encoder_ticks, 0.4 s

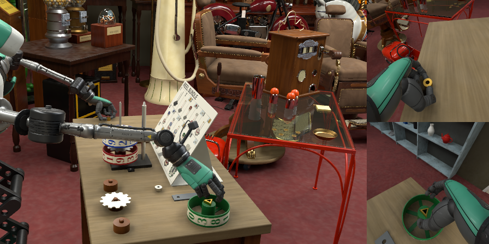R joints 104 48 -107 43 77 -43 79, 737 -527 87, 41 22 -88, 46 -89 0, 60, tips 15 10 124, 24 84 125, 6 85 125, -10 40 66, -21 39 60. L joints 116 85 -127 110 55 -30 80, 539 357 -1, 20 -41 -89, -90 -43 -1, 8, tips 18 -30 107, 18 -61 109, 6 -45 63, -10 -42 56, -22 -41 51. Torso joints 206. Base. Camera 308 -1595 736, 28 89 -35, 96 -28 5
3234,2595,829,2541,2919,1554,2945,60,15,10,124,24,84,125,6,85,125,-10,40,66,-21,39,60,3370,3020,608,3303,2679,1703,2957,8,18,-30,107,18,-61,109,6,-45,63,-10,-42,56,-22,-41,51,206,0,0,2048

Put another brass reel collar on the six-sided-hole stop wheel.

3233,2594,830,2538,2921,1554,2942,60,15,9,124,24,84,125,6,85,125,-10,40,66,-21,40,60,3394,3032,643,3345,2705,1638,2947,0,18,-36,103,19,-52,104,6,-45,63,-10,-42,56,-21,-41,51,206,0,0,2048
